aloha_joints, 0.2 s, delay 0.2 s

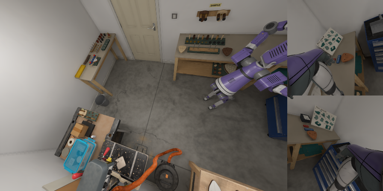R joints 46 116 29 113 -64 88 -147, 344 -318 504, 0 0 -100, 100 0 0, 96, tips 15 -12 123, 21 106 124, 4 106 125, -13 107 122. L joints 155 23 -78 86 90 -103 64, 482 28 527, 0 0 -100, -100 0 0, 96, tips 15 12 123, 21 -106 124, 4 -106 125, -13 -107 122. Torso joints 418. Base. Camera -1095 -371 1553, -7 42 -90, 93 -30 -21
[2.706, 0.393, -1.356, 1.506, 1.570, -1.792, 1.114, 1.00, 0.015, 0.012, 0.123, 0.021, -0.106, 0.124, 0.004, -0.106, 0.125, -0.013, -0.107, 0.122, 0.808, 2.027, 0.508, 1.971, -1.111, 1.542, -2.562, 1.00, 0.015, -0.012, 0.123, 0.021, 0.106, 0.124, 0.004, 0.106, 0.125, -0.013, 0.107, 0.122, 0.418, 0.000, 0.000, 0.000]

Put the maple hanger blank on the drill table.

[2.715, 0.387, -1.352, 1.515, 1.576, -1.800, 1.129, 1.00, 0.015, 0.012, 0.123, 0.021, -0.106, 0.124, 0.004, -0.106, 0.125, -0.013, -0.107, 0.122, 0.835, 2.008, 0.503, 1.976, -1.114, 1.564, -2.564, 1.00, 0.015, -0.012, 0.123, 0.021, 0.106, 0.124, 0.004, 0.106, 0.125, -0.013, 0.107, 0.122, 0.418, 0.054, 0.037, 0.035]
